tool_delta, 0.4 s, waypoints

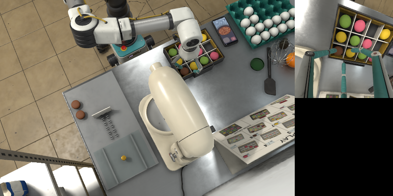R 155 1115 484, 10 99 2, 97 -11 21, 59, tips 0 -35 199, 30 17 200, -33 19 200. Base. Camera 1189, -3 96 28, 100 3 0

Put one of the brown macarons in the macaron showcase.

R479531505477500500498t500500500i500500500m502499500 B500500500
